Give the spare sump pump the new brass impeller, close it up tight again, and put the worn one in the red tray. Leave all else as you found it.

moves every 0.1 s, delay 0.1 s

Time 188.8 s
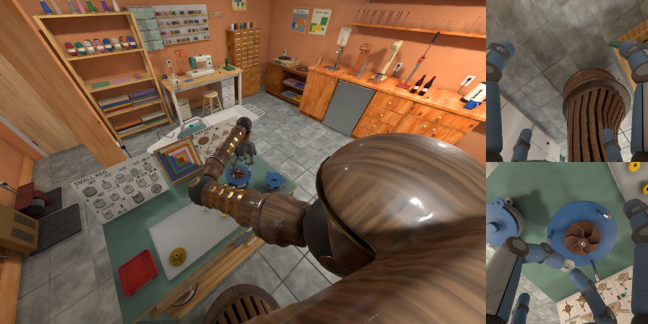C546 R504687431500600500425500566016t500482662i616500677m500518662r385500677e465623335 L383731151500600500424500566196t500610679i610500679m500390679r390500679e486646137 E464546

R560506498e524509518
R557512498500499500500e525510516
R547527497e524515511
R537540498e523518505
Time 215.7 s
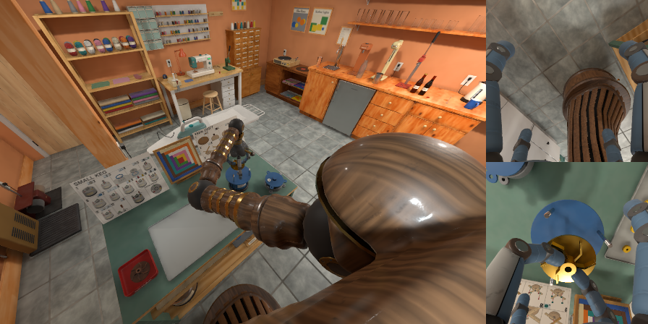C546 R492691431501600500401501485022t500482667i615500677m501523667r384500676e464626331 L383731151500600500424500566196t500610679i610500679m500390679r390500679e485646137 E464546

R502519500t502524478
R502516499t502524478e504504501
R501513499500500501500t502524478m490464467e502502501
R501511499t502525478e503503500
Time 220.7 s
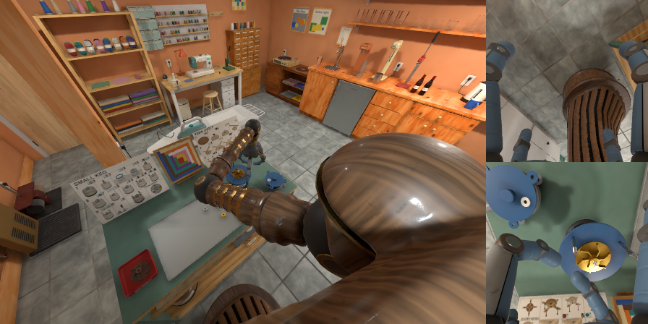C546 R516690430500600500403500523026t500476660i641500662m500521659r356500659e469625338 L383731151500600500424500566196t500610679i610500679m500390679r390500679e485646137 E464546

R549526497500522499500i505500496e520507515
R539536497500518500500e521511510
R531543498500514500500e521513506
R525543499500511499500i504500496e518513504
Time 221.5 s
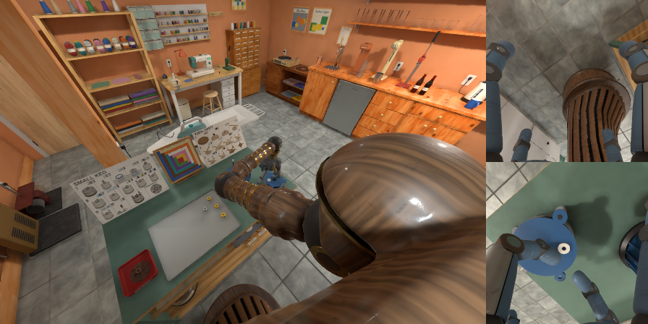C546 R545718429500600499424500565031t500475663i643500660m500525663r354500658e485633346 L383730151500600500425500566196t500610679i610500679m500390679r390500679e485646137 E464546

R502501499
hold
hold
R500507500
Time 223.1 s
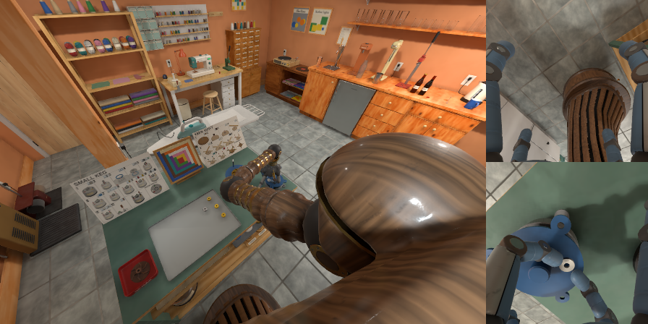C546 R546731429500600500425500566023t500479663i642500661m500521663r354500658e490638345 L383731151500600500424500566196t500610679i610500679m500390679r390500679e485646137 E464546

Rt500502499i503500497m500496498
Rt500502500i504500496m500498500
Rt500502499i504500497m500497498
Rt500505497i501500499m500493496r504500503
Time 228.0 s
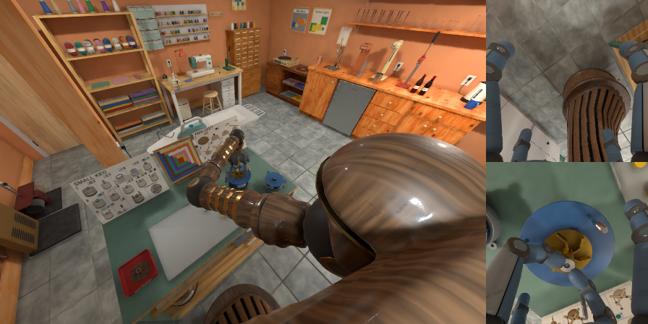C546 R492706431500600500422500563016t500483663i616500677m500518662r385500677e463623332 L383731151500600500424500566196t500610679i610500679m500390679r390500679e485646137 E464546

R502507499t500502498m500497498
Rt500499500m500501500
Rt500498500
Rt500497500m500503500
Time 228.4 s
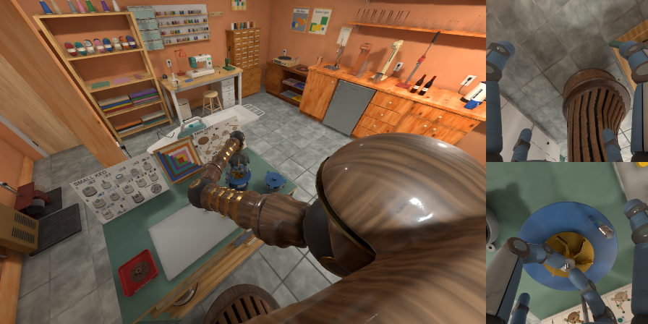C546 R492708431500600500422500563016t500482663i616500677m500518662r385500677e464624332 L383731151500600500424500566196t500610679i610500679m500390679r390500679e485646137 E464546

Rt500495500i507500496m500505500r493500497
Rt500493500i517500491m500508500r481500490
R501500500t500494500i520500488r482500490
Ri516500489r484500490
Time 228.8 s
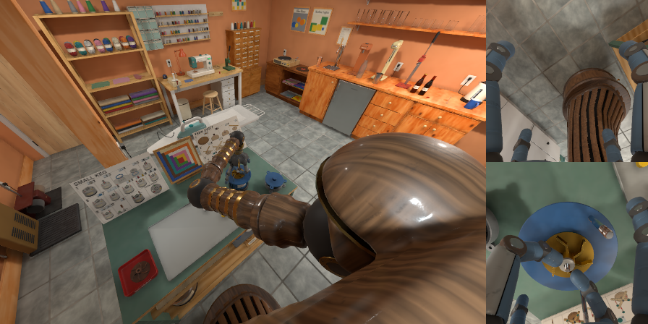C546 R492708431500600500422500563026t500477663i622500674m500522662r378500674e464624332 L383731151500600500424500566196t500610679i610500679m500390679r390500679e485646137 E464546

Ri514500490m500502501r487500491
Ri511500492r489500492
Rr492500494
hold
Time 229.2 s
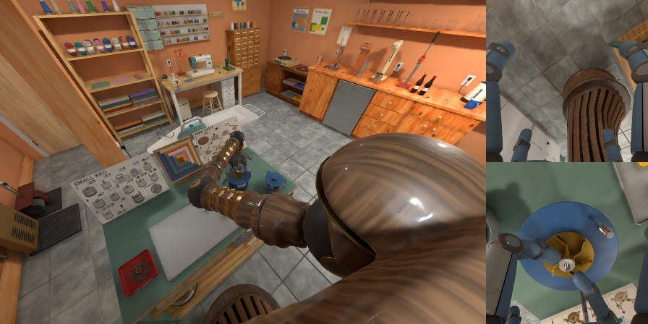C546 R492709431500600500422500563034t500474663i643500660m500527663r358500661e464625332 L383731151500600500424500566196t500610679i610500679m500390679r390500679e485646137 E464546

Ri501500499r498500498
Ri502500498
R501498499
R501490499i503500497r497500497
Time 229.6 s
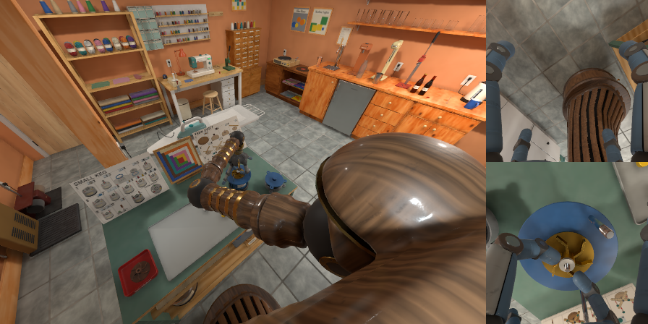C546 R492709431500600500422500563034t500473663i644500660m500527663r356500660e464625332 L383731151500600500424500566196t500610679i610500679m500390679r390500679e485646137 E464546

R501480500
R501469500e492486502
R501461500e490482503
R500461500e491483503
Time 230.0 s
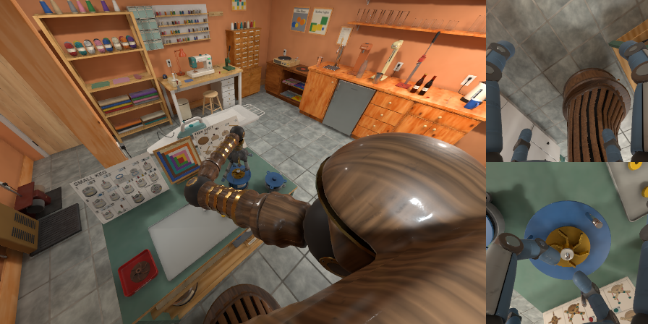C546 R492698431500600500422500563034t500473663i644500660m500527663r357500660e461622332 L383731151500600500424500566196t500610679i610500679m500390679r390500679e485646137 E464546

R501468499
R501476499
R501484500
R501492500
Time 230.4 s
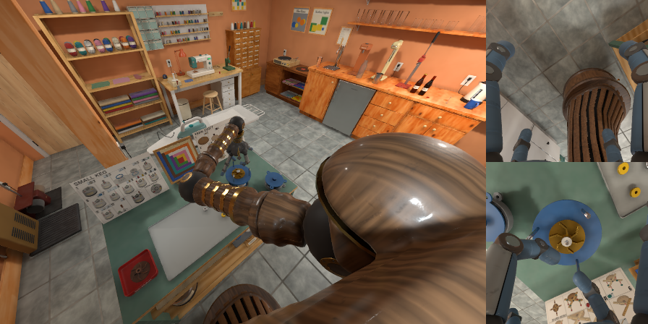C546 R492685431500600500422500563034t500473663i644500660m500527663r357500660e458616333 L383731151500600500424500566196t500610679i610500679m500390679r390500679e485646137 E464546

hold
hold
Rt500499501
Rt500490508i498500501m500510507r501500501
Rt500468517i487500509m500536518r513500509
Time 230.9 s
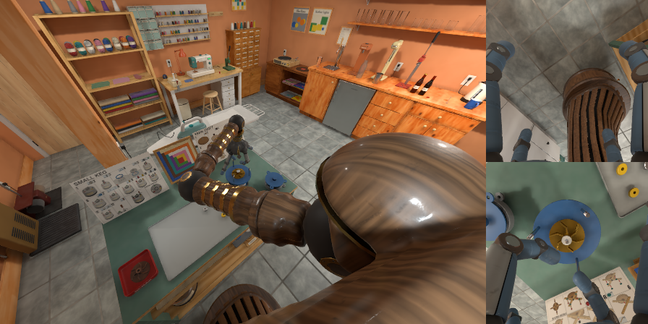C546 R492684431500600500422500563035t500473663i643500660m500527663r357500660e458615333 L383731151500600500424500566196t500610679i610500679m500390679r390500679e485646137 E464546

Rt500443517i475500515m500560518r526500515
Rt500436509i477500513m500564509r530500516
Rt500455500i481500508m500550498
Rt500472496i490500503m500528495
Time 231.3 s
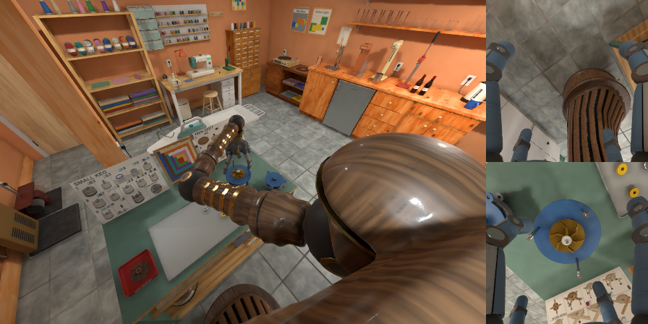C546 R492684431500600500422500563162t500409682i617500677m500590683r384500676e458615333 L383731151500600500424500566196t500610679i610500679m500390679r390500679e485646137 E464546

hold
hold
Rm500502500
Rt500506500i497500500m500497500r503500500
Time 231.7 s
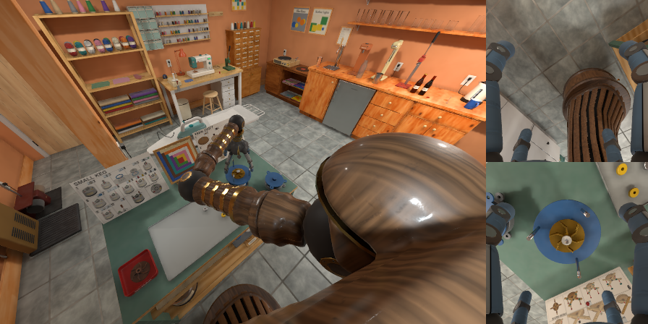C546 R492684431500600500422500563196t500390679i610500679m500610678r390500679e458615333 L383731151500600500424500566196t500610679i610500679m500390679r390500679e485646137 E464546

R500499498500499500500t500512500i492500500m500490500r509500500
R497500496500498500500t500512500i488500500m500488500r512500500
R495500494500498500500t500509500i489500500m500488500r511500500
R493500492500497500500t500506500i489500500m500488500r511500500
R492500490500496500500t500505500i489500500m500488500r511500500
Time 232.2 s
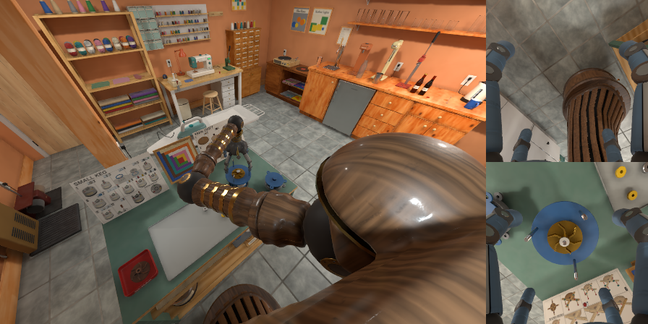C546 R490684430500600500421500561174t500403679i597500679m500597679r402500679e457616331 L383731151500600500424500566196t500610679i610500679m500390679r390500679e485646137 E464546

R490500488500496500500t500505500i489500500m500488500r511500500e493501488
R488501487500495500500t500506500i489500500m500488500r511500500e492500487
R486501486500495500500t500507500i489500500m500488500r511500500
R486500485500495500500t500508500i489500500m500488500r511500500
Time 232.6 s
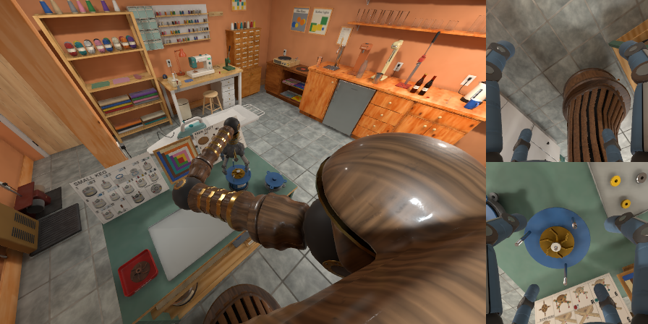C546 R485685425500600500417500555152t500410679i584500679m500582679r415500679e454616326 L383731151500600500424500566196t500610679i610500679m500390679r390500679e485646137 E464546

R486500484500494500500t500509500i489500500m500488500r511500500
R486501484500494500500t500509500i488500500m500488500r512500500
R486501485499494500500t500509500i488500500m500488500r512500500
R485501485499494500500t500509500i488500500m500488500r512500500e494500485
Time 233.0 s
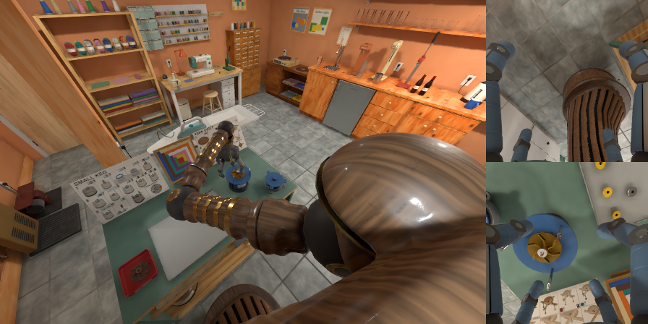C546 R478685418501600501412500548127t500421679i571500679m500568679r429500679e451619318 L383731151500600500424500566196t500610679i610500679m500390679r390500679e486646137 E464546

R485501485500494501500t500509500i488500500m500488500r512500500
R486500485500494501500t500511500i488500500m500488500r512500500
R486501484499494500500t500512500i487500500m500488500r512500500
R486501484499494500500t500512500i487500500m500488500r513500500
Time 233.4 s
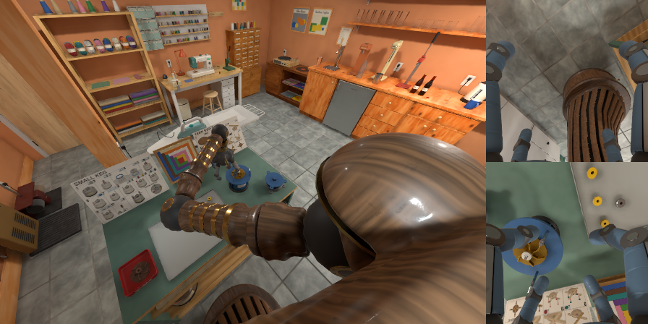C546 R471686412500600500408500540101t500433679i557500679m500554679r443500679e449620310 L383731151500600500424500566196t500610679i610500679m500390679r390500679e486646137 E464546

R486501485500494500500t500512500i487500500m500488500r513500500
R485500485500494500500t500513500i487500500m500488500r513500500e495501483
R485500485500494500500t500513500i487500500m500488500r513500500e495499484
R485501485500493500500t500513500i487500500m500489500r513500500e496501484
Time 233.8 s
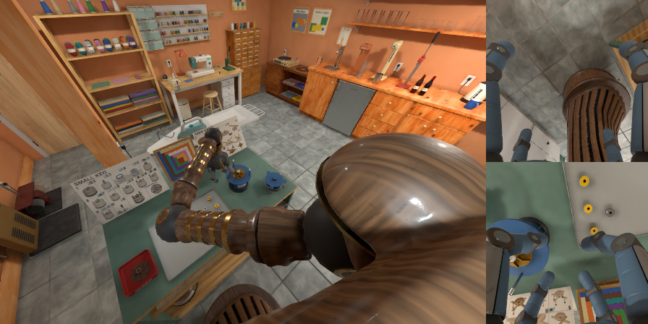C546 R464686405501600500405501531071t500449679i541500679m500540679r458500679e447622302 L383731151500600500425500566196t500610679i610500679m500390679r390500679e486646137 E464546

R486502485500492500500t500513500i494500500m500494500r506500500
R487504485499495501500t500513499i495500499m500496499r506500499
R488507487499497501500t500502499i495500498m500496498r505500498
R491513489500497500500t500504498i489500496m500490496r511500496
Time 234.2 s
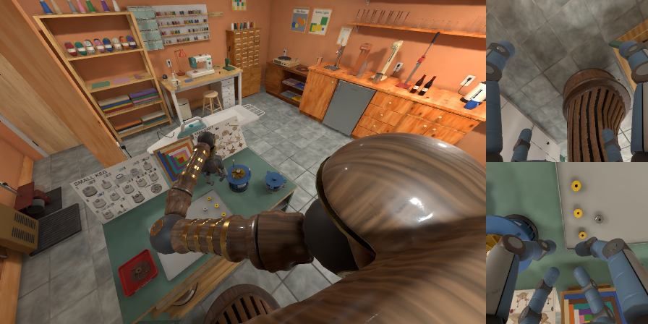C546 R457687399500600500402500521045t500466679i531500679m500530679r469500679e446623295 L383731151500600500425500566196t500610679i610500679m500390679r390500679e486646137 E464546

R492517491500497500500t500504500i499500500m500500501r501500500
R493518492500497500500t500504499i497500499m500498499r503500499
R493518492500497500500t500507497i493500496m500493496r508500496e502505491
R493518491500497501500t500501501i503500501m500503501r497500501
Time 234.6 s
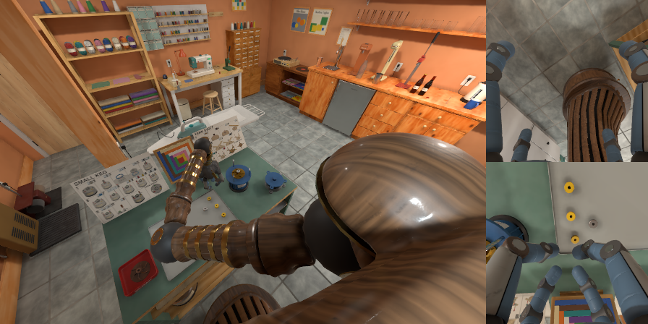C546 R453694394501600500401501517036t500470678i525500678m500526678r474500678e448626291 L383731151500600500424500566196t500610679i610500679m500390679r390500679e486646137 E464546

R493518491500496501500t500501500i499500500m500498500r501500500
R493518492500496500500t500504499i495500498m500494498r505500498
R493518492500497500500t500499501i503500501m500502501r497500501
R493518492500497500500i506500503m500506503r494500503
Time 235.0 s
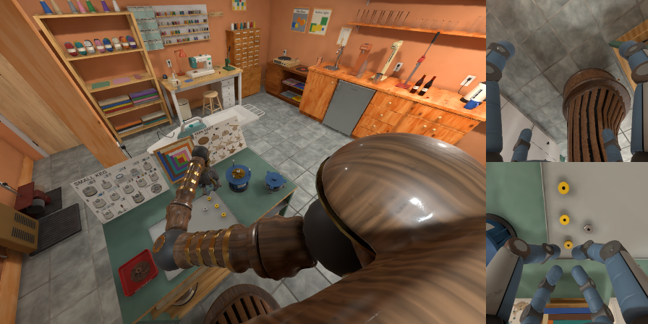C546 R449703391501600500401501511030t500473677i522500676m500522676r478500676e449629287 L383731151500600500424500566196t500610679i610500679m500390679r390500679e486646137 E464546

R493518492500497501500e503505493
R493518492500497501500e502504493
R494518492500497500500i502500500m500502500
R494517492500497500500r499500500
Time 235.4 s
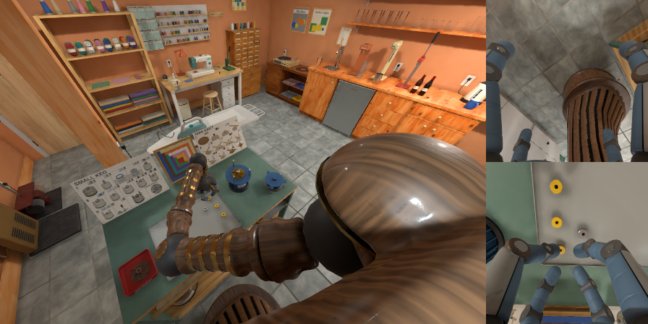C546 R445711387500600500400500507037t500471679i528500679m500528679r472500679e451632284 L383731151500600500424500566196t500610679i610500679m500390679r390500679e486646137 E464546

R493517492500497500500
R494516493500497501500
R495514493500498501500
R496513494501498500500
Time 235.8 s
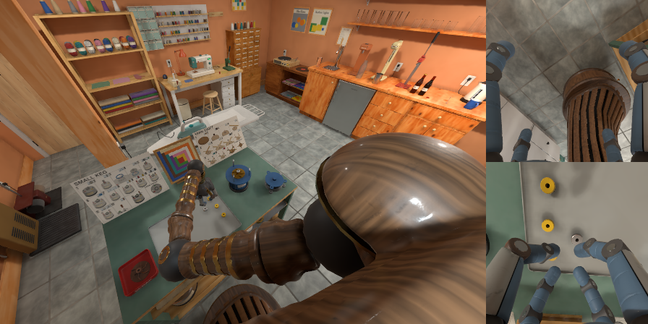C546 R442719384501600499400501502038t500471679i529500679m500529679r471500679e453635282 L383731151500600500424500566196t500610679i610500679m500390679r390500679e486646137 E464546

R496512495500498500500
R496510495500498501500e500500498
R497508496
R497506496500499500500
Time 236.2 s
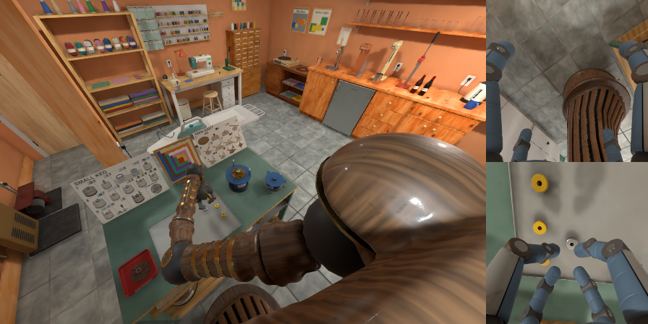C546 R439724382500600500400500499038t500471679i529500679m500529679r471500679e454637280 L383731151500600500424500566196t500610679i610500679m500390679r390500679e486646137 E464546

R499505497
R499504498500499500500
R500503498
hold
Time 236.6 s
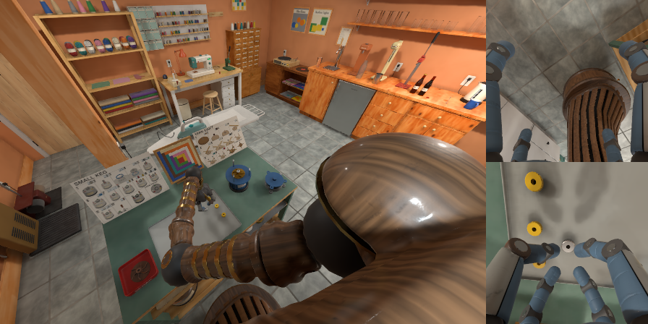C546 R438727380501600500400501498038t500471679i529500679m500529679r471500679e455638280 L383731151500600500424500566196t500610679i610500679m500390679r390500679e486646137 E464546

R501500500
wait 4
R502499500
hold
hold
hold
